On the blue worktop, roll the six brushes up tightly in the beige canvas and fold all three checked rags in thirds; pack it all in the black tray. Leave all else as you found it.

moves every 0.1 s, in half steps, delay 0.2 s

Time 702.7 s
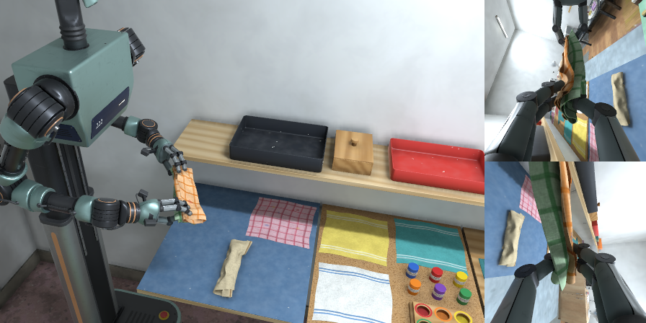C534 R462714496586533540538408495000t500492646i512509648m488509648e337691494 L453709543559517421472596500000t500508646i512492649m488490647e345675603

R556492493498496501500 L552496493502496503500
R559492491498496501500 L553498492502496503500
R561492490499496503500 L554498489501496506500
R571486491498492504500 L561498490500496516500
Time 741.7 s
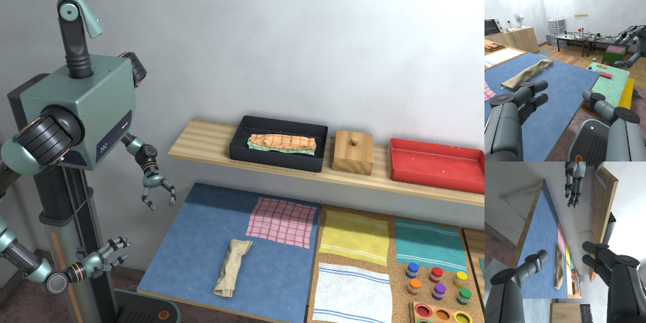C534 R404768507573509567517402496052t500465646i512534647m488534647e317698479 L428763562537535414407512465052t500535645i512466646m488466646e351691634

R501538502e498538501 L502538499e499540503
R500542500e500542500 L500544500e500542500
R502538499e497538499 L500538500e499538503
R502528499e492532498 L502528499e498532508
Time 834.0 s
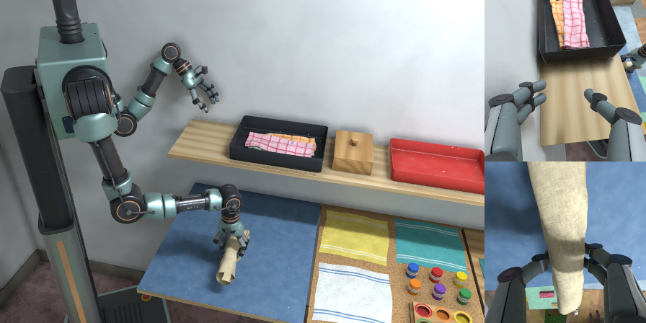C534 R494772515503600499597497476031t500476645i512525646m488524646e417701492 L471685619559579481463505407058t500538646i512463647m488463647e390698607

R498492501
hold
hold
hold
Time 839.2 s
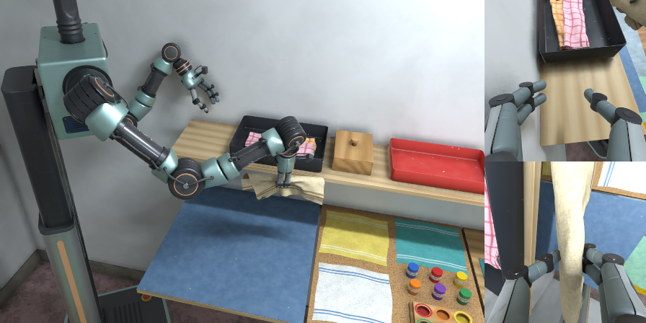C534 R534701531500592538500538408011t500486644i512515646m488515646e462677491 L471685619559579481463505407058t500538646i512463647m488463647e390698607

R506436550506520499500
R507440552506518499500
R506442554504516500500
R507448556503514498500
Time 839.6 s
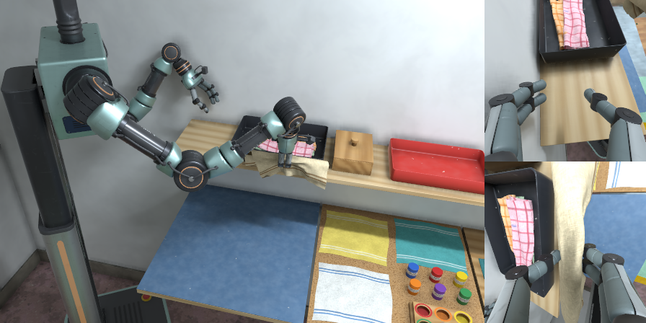C534 R537688541507590543486543411011t500486644i512515646m488514646e465673498 L471685619559579481463505407058t500538646i512463647m488463647e390698607

R507456560503512498500
R507472568
R506484575498504501500
R503494572496502500500
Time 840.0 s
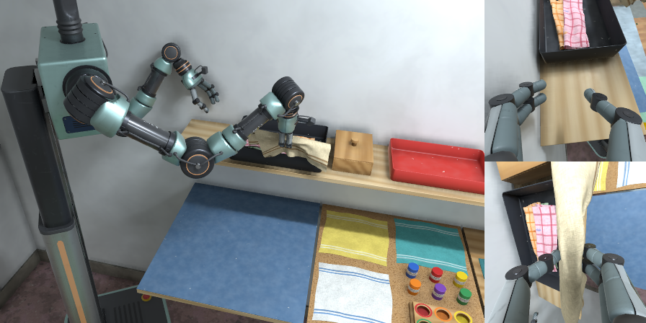C534 R539679554511589544479546413011t500486644i512515646m488514646e468668509 L471685619559579481463505407058t500538646i512463647m488463647e390698607

R499498566496500500500
R495500559493500500500
R491500549491500501500
R489500545492500502500
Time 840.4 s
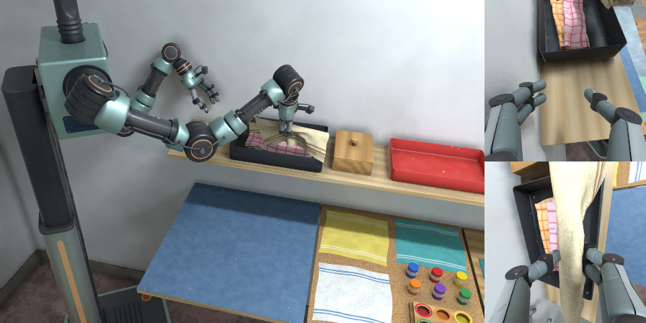C534 R540679569510591540478542412011t500486644i512515646m488514646e467663522 L471685619559579481463505407058t500538646i512463647m488463647e390698607

R491500540492500502500
R491500536493500500500
R490502531493500500500
R493502527494500501500
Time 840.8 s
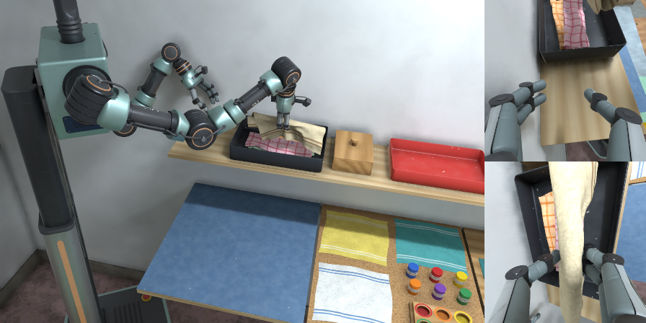C534 R538679578509593535478536409011t500486644i512515646m488514646e466659530 L471685619559579481463505407058t500538646i512463647m488463647e390698607

R493502527494500501500
R491504524494500501500
R491502521494500501500
R493502520494500501500
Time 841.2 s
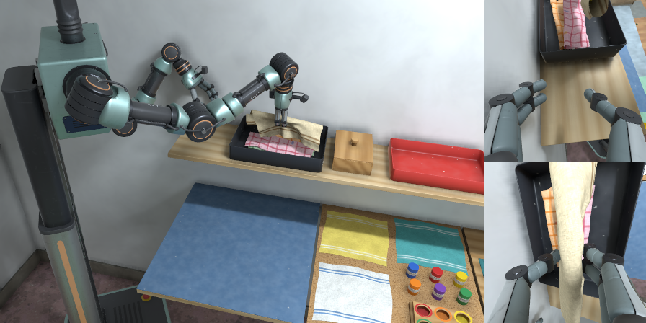C534 R537681584508595530478531408011t500486644i512515646m488514646e466655535 L471685619559579481463505407058t500538646i512463647m488463647e390698607

R492502518496500500500
R494500510
R495500503498500501500
hold
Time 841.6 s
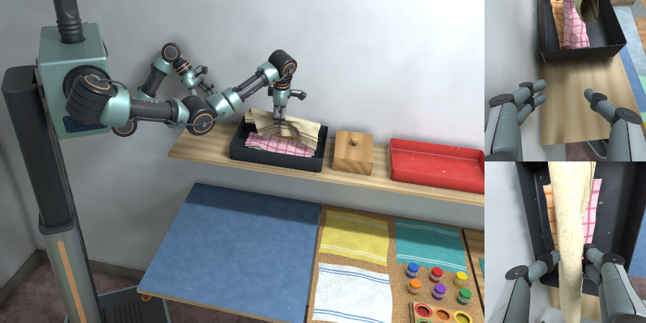C534 R536682588507596526477527407011t500486644i512515646m488514645e465653538 L471685619559579481463505407058t500538646i512463647m488463647e390698607

hold
R498496497
hold
hold
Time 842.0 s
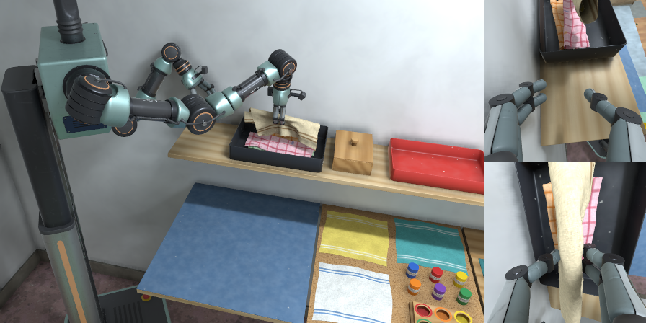C534 R536682588507596526477527406011t500486644i512515646m488514645e466652538 L471685619559579481463505407058t500538646i512463647m488463647e390698607

R498496497
hold
hold
hold
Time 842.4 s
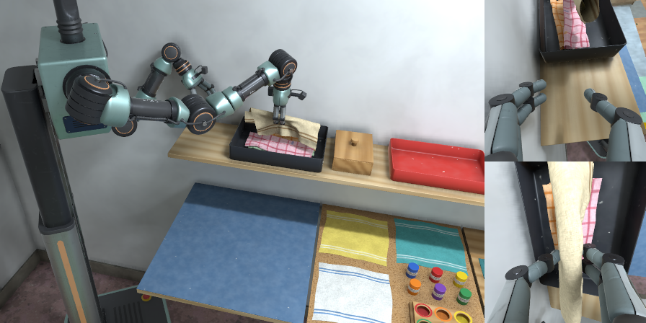C534 R536682588507596526477527406011t500486644i512515646m488514645e466652538 L471685619559579481463505407058t500538646i512463647m488463647e390698607

hold
hold
hold
hold
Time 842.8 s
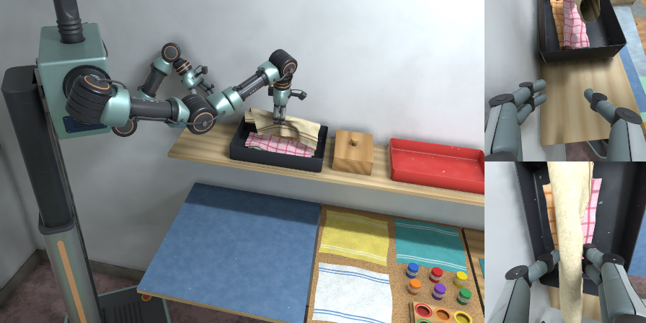C534 R536682588507596526477527406011t500486644i512515646m488514645e466652538 L471685619559579481463505407058t500538646i512463647m488463647e390698607

hold
hold
hold
hold
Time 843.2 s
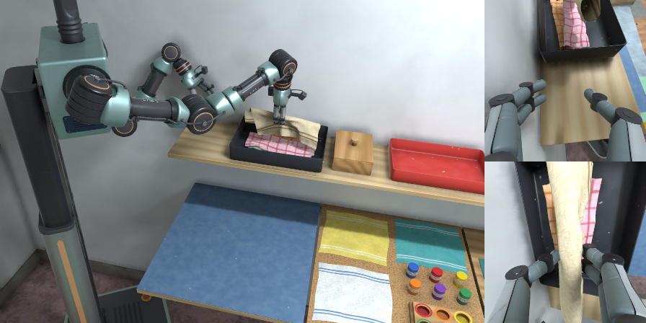C534 R536682588507596526477527406011t500486644i512515646m488514645e466652538 L471685619559579481463505407058t500538646i512463647m488463647e390698607

hold
R496506498
R496514498496500500500
R496518498494500501500
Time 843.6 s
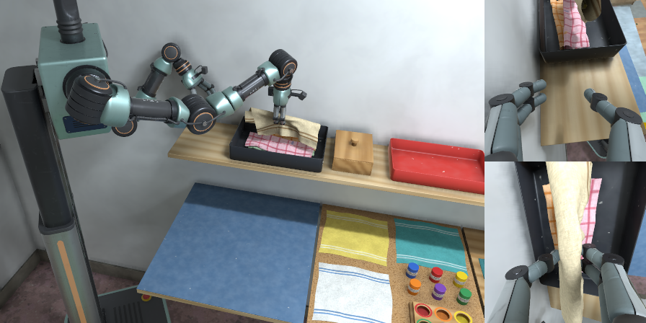C534 R536682588507596526477527406011t500486644i512515646m488514645e466652538 L471685619559579481463505407058t500538646i512463647m488463647e390698607

R495516499494500501500
R495516499
R496514498496500500500
R495516496494502501500
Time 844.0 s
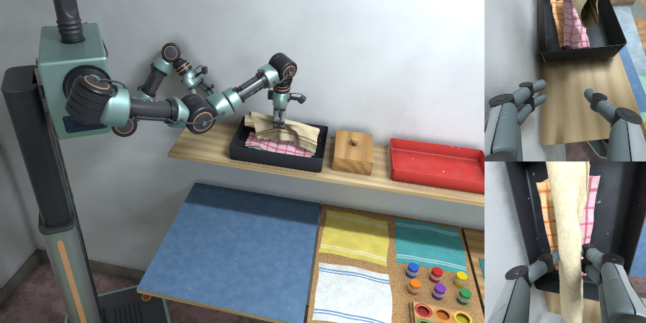C534 R536687588506597522477523405011t500486644i512515646m488514645e465652538 L471685619559579481463505407058t500538646i512463647m488463647e390698607

R495514496494502501500
R497512495494500501500
R495512491492500502500
R493512488492500502500
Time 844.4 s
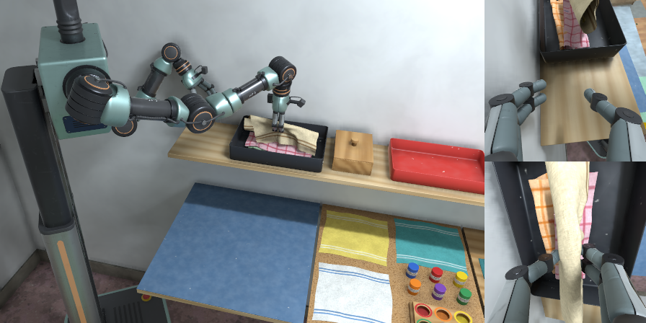C534 R536690587505598517476518405011t500486644i512515646m488514645e465651539 L471685619559579481463505407058t500538646i512463647m488463647e390698607

R493512483494500501500
R492510482494500501500
R492510479492500502500
R491512480492500502500
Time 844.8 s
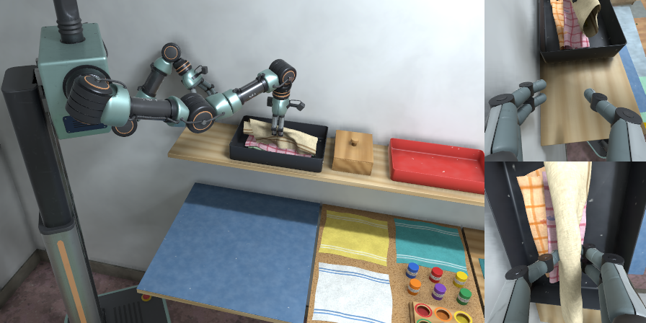C534 R535693584503599512476512404011t500486644i512515646m488514645e465652539 L471685619559579481463505407058t500538646i512463647m488463647e390698607

R492512482492500502500
R492512482491500501500
R492512482491500501500
R492514482494500501500
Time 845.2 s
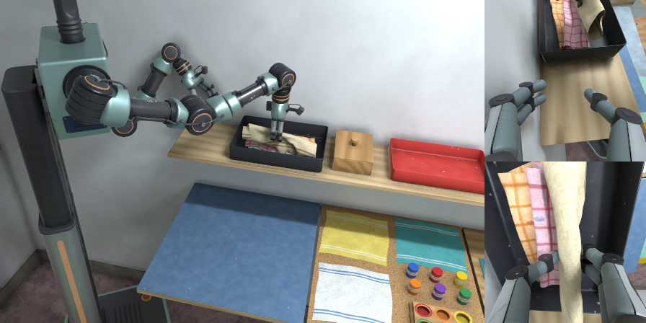C534 R534697580502600506476506403011t500486644i512514646m488514645e464654539 L471685619559579481463505407058t500538646i512463647m488463647e390698607

R493512483494500501500
R493514483492500502500
R494516485490500503500
R495514487490500503500
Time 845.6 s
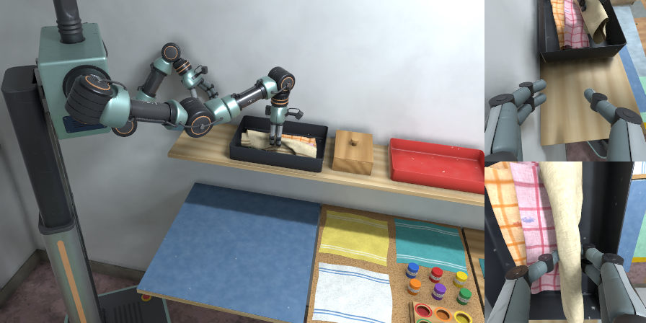C534 R533700577500600500476500403011t500486644i512514645m488514645e464655538 L471685619559579481463505407058t500538646i512463647m488463647e390698607

R494512490491500501500
R495512491493500500500
R494510494496500500500
R496508493497500502500
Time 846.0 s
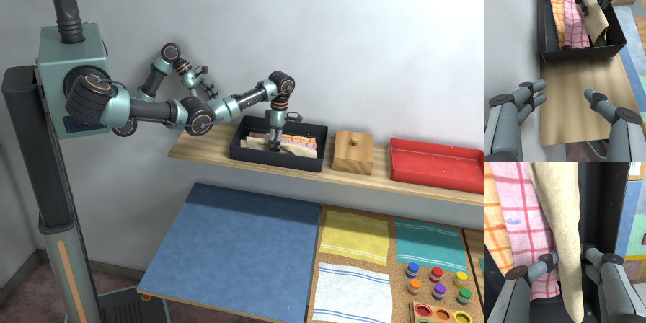C534 R532704575499600494476493403011t500486644i512514645m488514645e464654539 L471685619559579481463505407058t500538646i512463647m488463647e390698607

R496510493497500502500
R497510495
R495512496
hold
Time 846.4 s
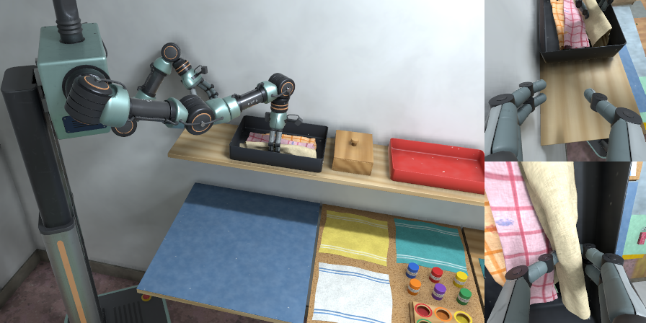C534 R532705574498600491476491403010t500487643i512515646m488514645e464653539 L471685619559579481463505407058t500538646i512463647m488463647e390698607

hold
hold
hold
hold
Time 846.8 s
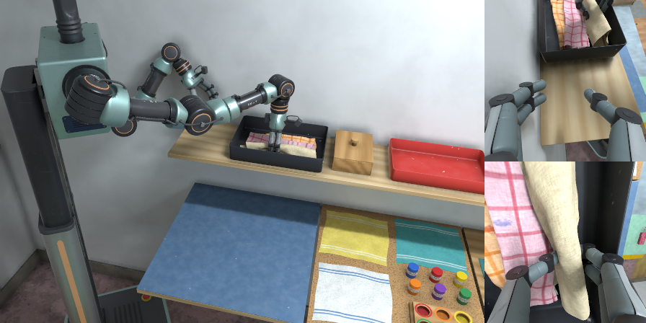C534 R532706574498600491476491403009t500488643i512514646m488514645e464654539 L471685619559579481463505407058t500538646i512463647m488463647e390698607

hold
hold
hold
hold
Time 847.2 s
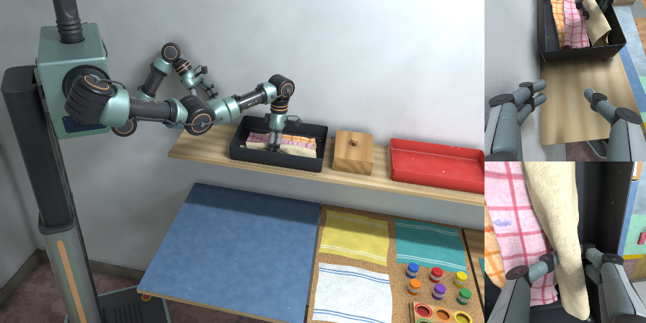C534 R532706574498600491476491403009t500488643i512514646m488514645e464654539 L471685619559579481463505407058t500538646i512463647m488463647e390698607

hold
hold
hold
hold
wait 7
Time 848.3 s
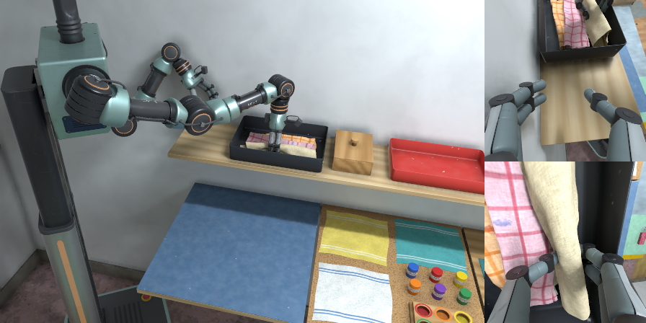C534 R532706574498600491476491403009t500488643i512514646m488514645e464654539 L471685619559579481463505407058t500538646i512463647m488463647e390698607

hold
hold
hold
hold
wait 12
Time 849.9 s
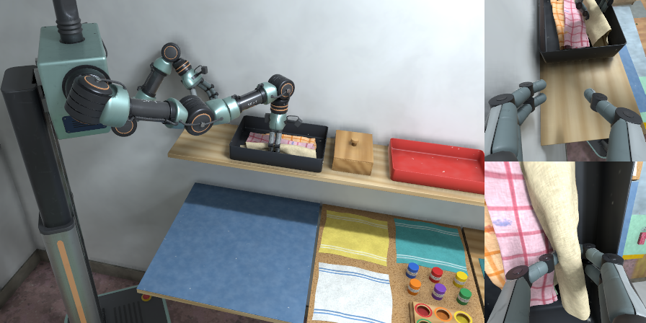C534 R532706574498600491476491403009t500488643i512514646m488514645e464654539 L471685619559579481463505407058t500538646i512463647m488463647e390698607

hold
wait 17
R496502498
Rt500508497i500492497m500492497
R497500499t500499500i500499499m500499499
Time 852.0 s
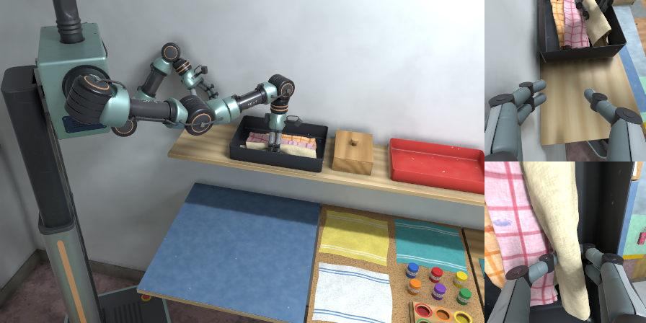C534 R532706574498600491476491403009t500488643i512514646m488514645e464654539 L471685619559579481463505407058t500538646i512463647m488463647e390698607

R497498499t500492502i500505501m500505501
R497496499t500489502i500509501m500509501
Rt500490502i500508501
R496492500t500491501i500508500m500508500
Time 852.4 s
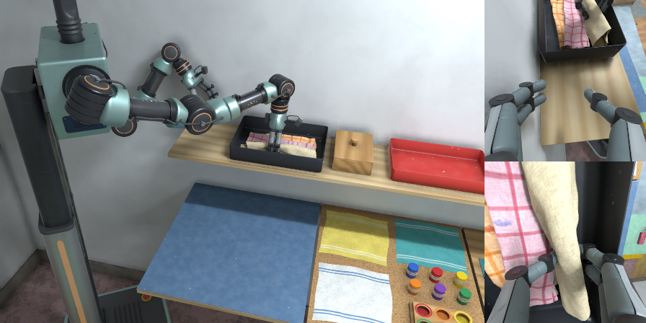C534 R532706574498600491476491403015t500484644i512516646m488516646e465653539 L471685619559579481463505407058t500538646i512463647m488463647e390698607

R496492500t500495500i500504500m500504500
R497490499t500496500i500504500m500505500
R496488498t500496500i500504500m500505500
R496486498502500499500i500504500
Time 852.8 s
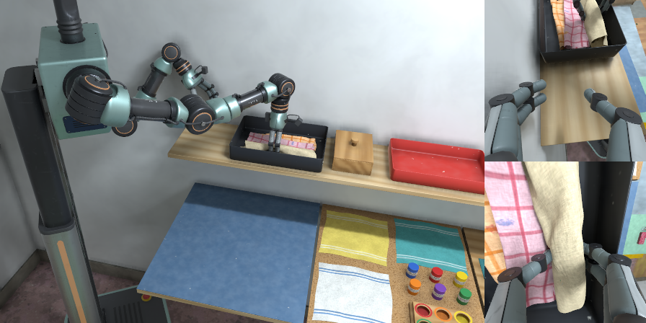C534 R532705575498600491476491403034t500474645i512525646m488525646e465652539 L471685619559579481463505407058t500538646i512463647m488463647e390698607

R496486498503500498500t500496500i500505500m500504500
R496484498504500500500i500503500
R496480498504500500500t500496500i500504500m500504500
R496478498506500499500m500503500
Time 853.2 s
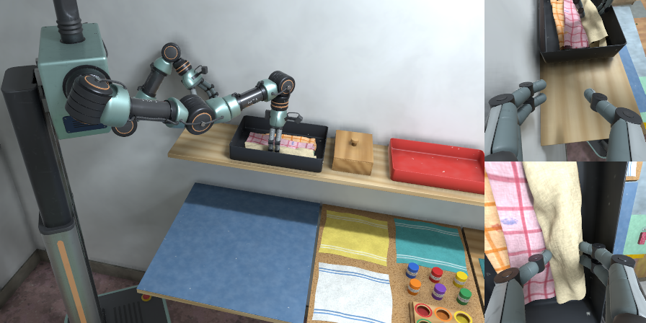C534 R532703575499600493476493403043t500470645i512529646m488530646e464654539 L471685619559579481463505407058t500538646i512463647m488463647e390698607

R496480498508500498500t500497500i500503500m500503500
R496476498508500498500
R495476496508500498500t500497500i500503500m500503500
R498474497510500497500
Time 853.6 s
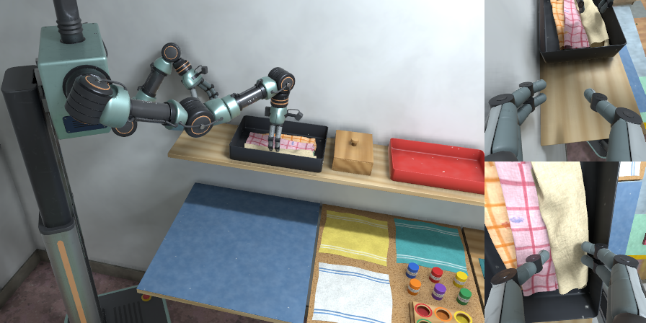C534 R532698575500600498476498403049t500466645i512533646m488533646e464656538 L471685619559579481463505407058t500538646i512463647m488463647e390698607

R498474497512500497500t500497500i500503500m500503500
R496474498512500497500
R495472496514500496500t500498500i500502500m500502500
R497468495514500496500
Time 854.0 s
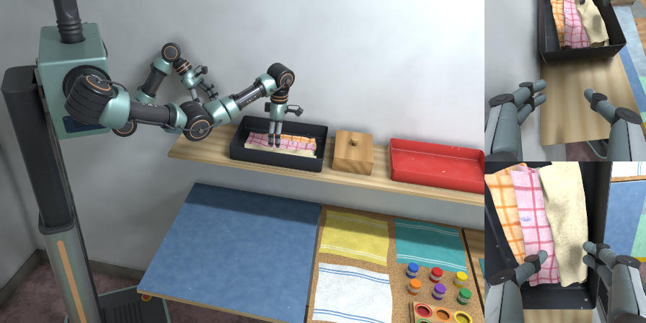C534 R532693574502600506476506403055t500463645i512535646m488535646e463659536 L471685619559579481463505407058t500538646i512463647m488463647e390698607

R497468495514500496500t500498500i500502500m500502500
R495468496517500497500
R495470496517500497500
R498480497510500497500
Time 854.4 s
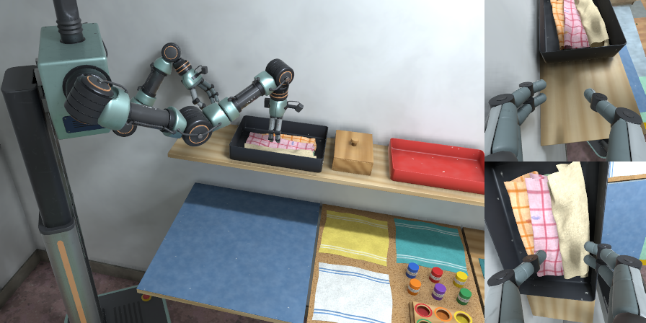C534 R532687574505599517476517404058t500462645i512537646m488537646e463662533 L471685619559579481463505407058t500538646i512463647m488463647e390698607

hold
hold
hold
hold
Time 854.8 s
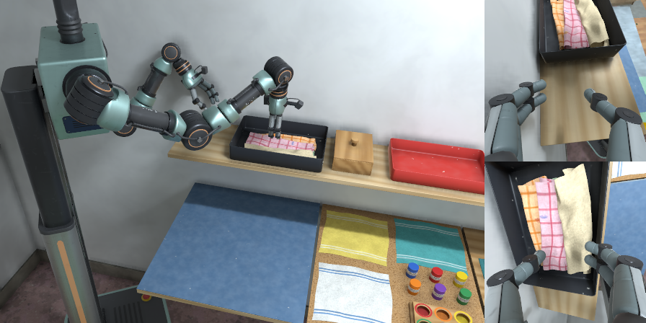C534 R532684574506597523476523406059t500461645i512538646m488538646e463663532 L471685619559579481463505407058t500538646i512463647m488463647e390698607

hold
R496498500
hold
hold
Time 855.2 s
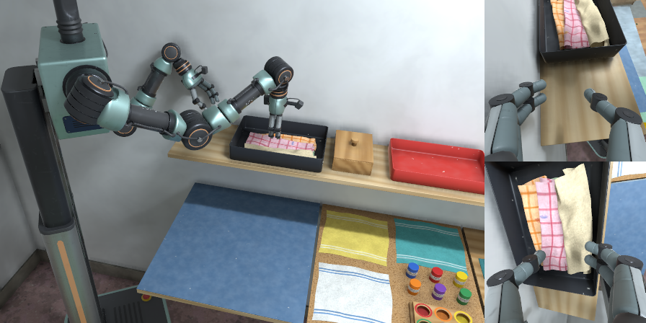C534 R532684574506597522476523406059t500461645i512538646m488538646e463663532 L471685619559579481463505407058t500538646i512463647m488463647e390698607

hold
R509494488504500500500t500498500i500503500m500503500
R522490478509500499500t500496500i500505500m500505500
R525488472511498498500t500496500
R524490470508498498500t500496500
